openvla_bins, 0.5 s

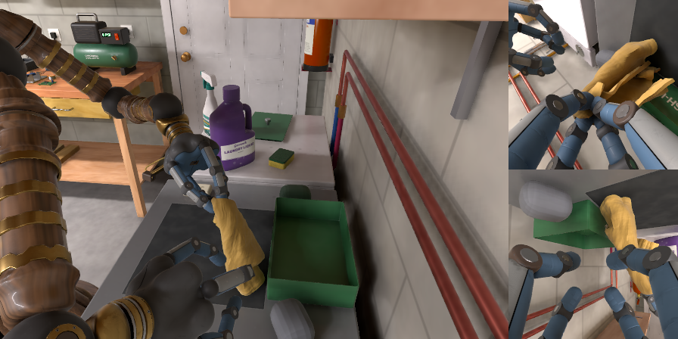R -48 186 535, 50 5 87, -38 -89 27, 50, tips 0 -35 179, 35 0 179, 0 35 179, -35 0 179. L -80 70 686, 49 78 -39, -47 62 63, 0, tips 0 6 180, 13 2 181, -2 -12 180, -10 -1 183. Base. Camera 610, 0 -85 -52

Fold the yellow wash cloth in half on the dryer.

126 120 124 133 130 125 66 128 128 128 128 128 128 128 128 128 128 128 128 131 122 123 134 145 124 0 128 128 128 128 128 128 128 128 128 128 128 128 128 128 128
